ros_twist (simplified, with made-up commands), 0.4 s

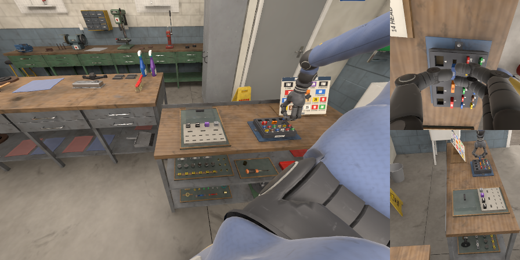R 348 -959 92, -1 1 -100, -84 54 1, 2, tips 0 -16 158, 15 9 160, -15 9 160. Base. Head -37 40. Camera 119 -62 612, 61 -46 -65, -61 -80 0

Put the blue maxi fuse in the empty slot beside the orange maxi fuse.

twist: {linear: {x: -0.003, y: -0.003, z: -0.018}, angular: {x: 0.00, y: 0.00, z: 0.00}}
gripper: {position: 0.000}
thumb: {thumb_x: 0.000, thumb_y: 0.000, thumb_z: 0.000}
index: {index_x: 0.000, index_y: 0.000, index_z: 0.000}
middle: {middle_x: 0.000, middle_y: 0.000, middle_z: 0.000}
cmd_vel: {linear: {x: 0.000, y: 0.000}, angular: {z: 0.000}}
head: {pan: 0.00, tilt: 0.00}
